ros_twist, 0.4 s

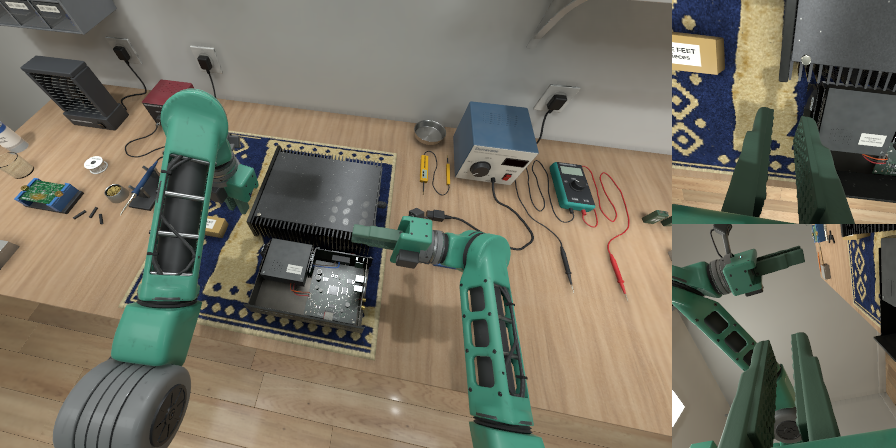R 513 27 216, 2 100 0, 0 0 -100, 14. L 555 281 167, 1 5 -100, -16 -98 -5, 18. Base. Head 10 60. Camera 266 12 678, 49 9 -87, 18 -98 0

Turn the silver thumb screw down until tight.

right_twist: {linear: {x: 0.000, y: 0.000, z: 0.000}, angular: {x: 0.00, y: 0.00, z: 0.00}}
right_gripper: {position: 0.014}
left_twist: {linear: {x: -0.073, y: 0.031, z: 0.069}, angular: {x: 0.00, y: 0.00, z: 0.00}}
left_gripper: {position: 0.018}
cmd_vel: {linear: {x: 0.000, y: 0.000}, angular: {z: 0.000}}
head: {pan: 0.00, tilt: 0.00}
